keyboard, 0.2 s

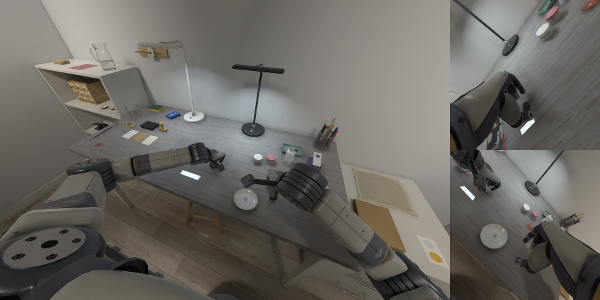R 150 443 282, 0 100 0, 14 0 99, 24, tips 15 20 124, 16 75 126, 6 44 74, -10 40 66, -21 40 59. L -37 575 537, -3 98 18, -60 12 -79, 11, tips 17 -29 106, 18 -65 108, 6 -44 75, -10 -40 66, -21 -39 60. Base. Camera 585, 0 66 75, 100 0 0

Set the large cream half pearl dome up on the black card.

L> f3
